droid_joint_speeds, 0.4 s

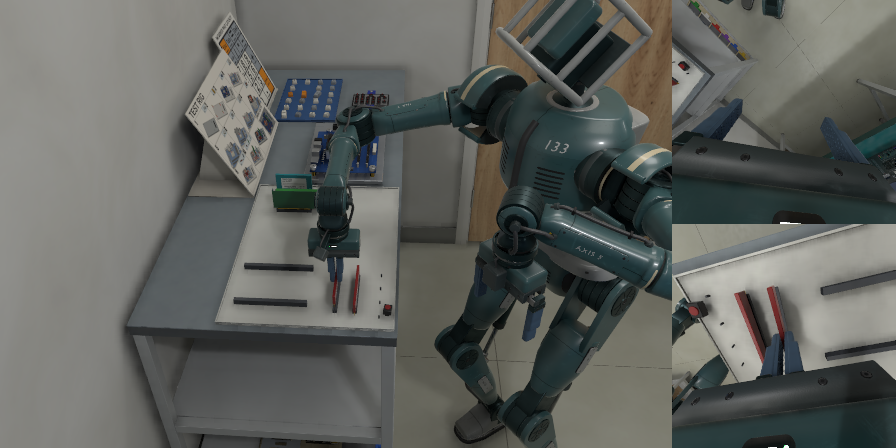R joints 77 34 -82 88 -101 89 -2, 507 -159 913, 0 1 -100, 82 -57 0, 5. L joints 106 58 -84 108 105 -105 53, 413 262 1115, 0 0 -100, 0 100 0, 110. Torso joints 411. Base. Camera 1015 811 1916, -37 -70 -62, -87 50 -4

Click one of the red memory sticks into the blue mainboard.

[0.11, 0.47, 0.13, 0.49, 0.17, 0.19, 0.02, 1.00, 0.00, 0.00, 0.00, 0.00, 0.00, 0.00, 0.00, 0.00, 0.000, 0.000, 0.000, 0.000]
